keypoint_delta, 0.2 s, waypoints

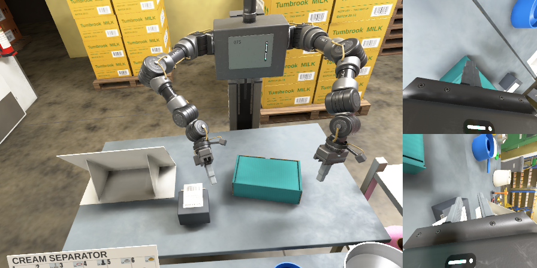R -26 754 633, 24 58 -78, 10 -81 -58, 36. L 363 743 612, -27 93 -24, -85 -35 -39, 0. Base. Camera 1685, -6 63 77, 100 9 0

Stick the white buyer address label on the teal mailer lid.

R496496506500499499500498500 L495494504501499500501499500 B462501455
